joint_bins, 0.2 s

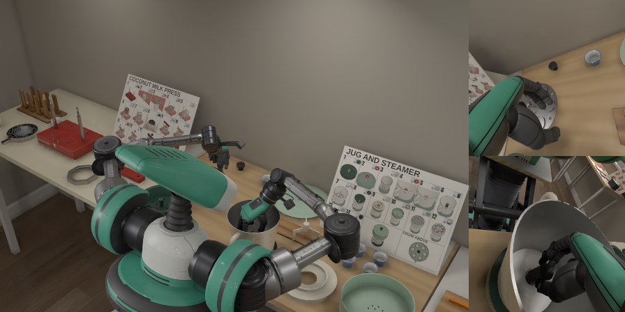R joints 106 27 -96 93 130 -81 -84, 411 4 83, 0 -1 -100, -82 57 0, 21, tips 15 28 124, 24 63 125, 6 64 126, -10 40 63, -21 39 57. L joints 113 59 -94 106 62 -83 74, 585 264 145, -1 0 -100, -90 -43 1, 38, tips 15 -20 124, 24 -73 125, 6 -74 125, -10 -40 66, -21 -39 60. Torso joints 177. Base. Camera -666 -752 1234, 67 51 -54, 60 -80 -2

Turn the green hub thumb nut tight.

138 155 117 163 111 183 203 16 128 131 127 128 126 127 128 127 128 128 128 127 128 128 127 128 128 128 128 128 128 128 101 128 128 128 128 128 128 128 128 128 128 128 128 128 128 128 128 128 128 128
